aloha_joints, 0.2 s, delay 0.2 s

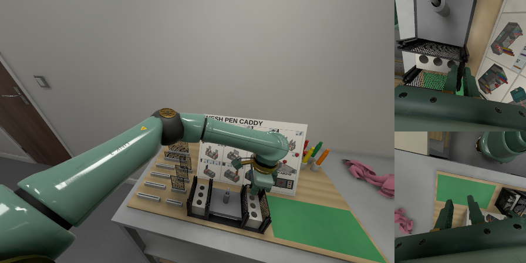R joints 133 62 -112 109 147 -116 47, 434 -327 280, -1 0 -100, -58 81 0, 29. L joints 98 1 -103 74 122 -92 19, 491 -43 101, 0 0 -100, 99 16 0, 13. Torso joints 331. Base. Camera 150 35 546, 76 33 -56, 39 -92 0
[1.717, 0.011, -1.806, 1.288, 2.133, -1.612, 0.340, 0.12, 2.314, 1.086, -1.959, 1.895, 2.566, -2.026, 0.822, 0.26, 0.331, 0.000, 0.000, 0.000]

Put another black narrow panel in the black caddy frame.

[1.798, 0.046, -1.777, 1.343, 2.219, -1.673, 0.380, 0.12, 2.314, 1.085, -1.959, 1.895, 2.566, -2.026, 0.823, 0.26, 0.331, 0.000, 0.000, 0.000]
